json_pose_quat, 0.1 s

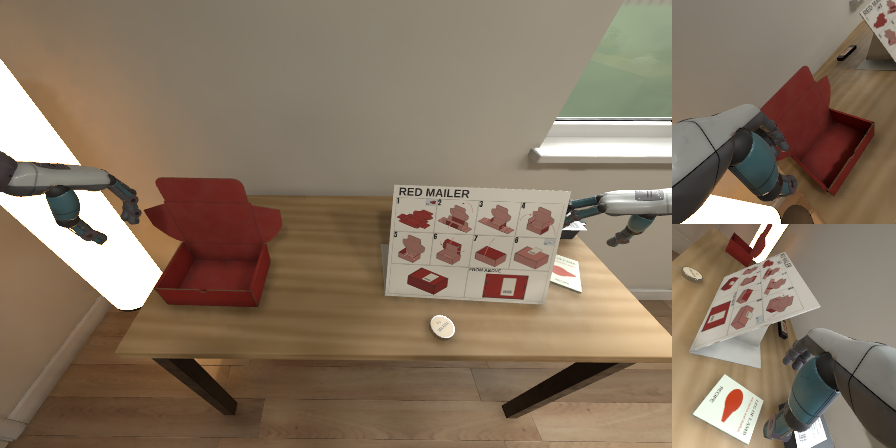R 706 -671 928, 23 1 -97, 50 86 12, 99, tips 21 -2 153, 30 117 155, 6 118 154. L 602 457 1045, 1 -1 -100, -91 42 -1, 43, tips 21 -26 153, 30 -89 154, 6 -90 154. Base. Head 0 43. Camera 214 0 1411, 73 0 -68, 0 -100 0
{"right": {"position": [0.706, -0.671, 0.928], "rotation": [0.111, 0.265, 0.957, 0.034], "gripper": 0.099, "thumb": [0.021, -0.002, 0.153], "index": [0.030, 0.117, 0.155], "middle": [0.006, 0.118, 0.154]}, "left": {"position": [0.602, 0.457, 1.045], "rotation": [0.002, -0.538, 0.843, -0.005], "gripper": 0.043, "thumb": [0.021, -0.026, 0.153], "index": [0.030, -0.089, 0.154], "middle": [0.006, -0.090, 0.154]}, "base": [0.000, 0.000, 0.000], "head": [0.000, 0.751]}

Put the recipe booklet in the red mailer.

{"right": {"position": [0.703, -0.676, 0.890], "rotation": [0.111, 0.260, 0.959, 0.031], "index": [0.030, 0.116, 0.155]}, "left": {"position": [0.602, 0.456, 1.045], "gripper": 0.044, "thumb": [0.022, -0.027, 0.153], "index": [0.030, -0.090, 0.154]}, "head": [0.001, 0.752]}
